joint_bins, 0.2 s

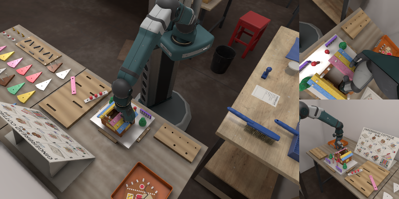R joints 62 48 78 55 -84, 295 -517 123, -56 -22 -80, 74 30 -60, 20, tips 17 22 107, 17 69 107, 7 44 66. Torso joints 632. Base. Camera 788 -723 941, -49 36 -79, 52 85 7

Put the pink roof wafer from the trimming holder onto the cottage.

128 128 128 128 128 57 128 130 127 127 129 128 128 127 130 128 128 128 128
